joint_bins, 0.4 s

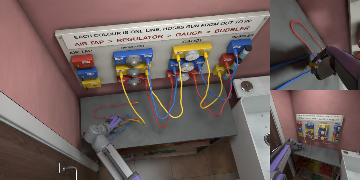R joints -25 77 142 -43 -76 52, 658 141 33, -24 -37 -90, 89 -45 -6, 0, tips 15 39 120, 22 65 123, 7 33 74, -8 29 66, -17 31 57. Torso joints 686. Base. Camera 327 128 1277, 38 -9 -92, -24 -97 0

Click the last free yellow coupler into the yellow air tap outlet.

129 128 126 128 129 127 0 128 128 128 128 128 128 128 128 128 128 128 128 128 128 128 128 128 128 128
